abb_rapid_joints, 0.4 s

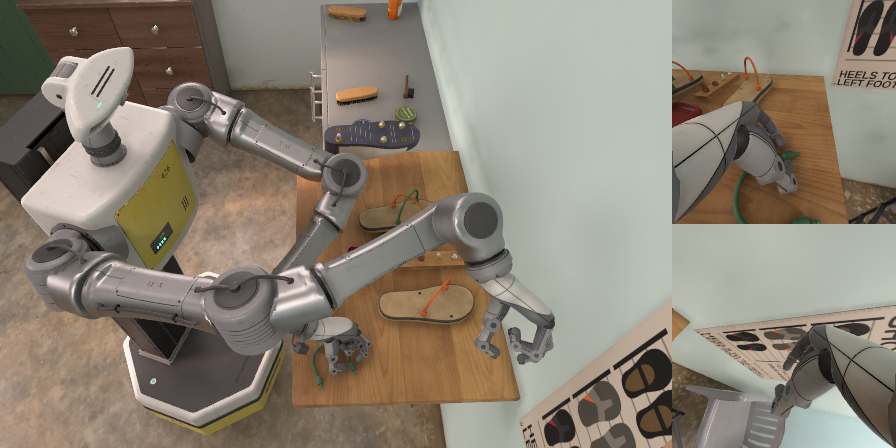R joints 104 26 -79 52 54 -89 27, 854 -148 352, 5 -64 -77, 100 8 -1, 13, tips 16 30 122, 18 71 123, 7 47 80, -11 44 71. L joints 78 16 -92 107 33 -102 170, 602 -118 11, 39 -35 -85, -66 -75 1, 13, tips 16 -30 122, 18 -71 124, 7 -47 81, -10 -44 71. Torso joints 655. Base. Camera 690 -472 1063, -19 55 -81, 95 32 0
T_ROB_R: MoveAbsJ [103.9,26.0,-79.4,52.2,53.7,-88.5,27.1], vmax, fine, tool0;
T_ROB_R: g_MoveTo 13.2;
T_ROB_R: Set_thumb [16.2,29.7,122.2];
T_ROB_R: Set_index [17.8,71.4,123.3];
T_ROB_R: Set_middle [7.0,46.8,79.8];
T_ROB_R: Set_ring [-10.7,43.5,71.0];
T_ROB_L: MoveAbsJ [78.4,15.7,-92.4,106.7,33.5,-102.0,169.9], vmax, fine, tool0;
T_ROB_L: g_MoveTo 13.4;
T_ROB_L: Set_thumb [16.2,-29.5,121.9];
T_ROB_L: Set_index [17.7,-71.2,123.8];
T_ROB_L: Set_middle [6.9,-46.9,80.6];
T_ROB_L: Set_ring [-10.4,-43.7,71.3];
Set_torso [654.6];
Set_base [0.0,0.0,0.0];

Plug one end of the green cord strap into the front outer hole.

T_ROB_R: MoveAbsJ [103.9,26.0,-79.4,52.1,53.7,-88.5,27.0], vmax, fine, tool0;
T_ROB_R: g_MoveTo 13.1;
T_ROB_R: Set_thumb [16.5,29.6,122.4];
T_ROB_R: Set_index [17.6,71.9,124.1];
T_ROB_R: Set_middle [7.0,46.9,80.0];
T_ROB_R: Set_ring [-10.7,43.4,70.3];
T_ROB_L: MoveAbsJ [77.0,15.3,-92.3,105.9,31.8,-101.8,169.3], vmax, fine, tool0;
T_ROB_L: g_MoveTo 12.3;
T_ROB_L: Set_thumb [16.2,-30.6,121.9];
T_ROB_L: Set_index [17.7,-70.0,123.5];
T_ROB_L: Set_middle [6.8,-47.1,80.0];
T_ROB_L: Set_ring [-10.3,-43.6,71.3];
Set_base [0.0,0.1,0.0];
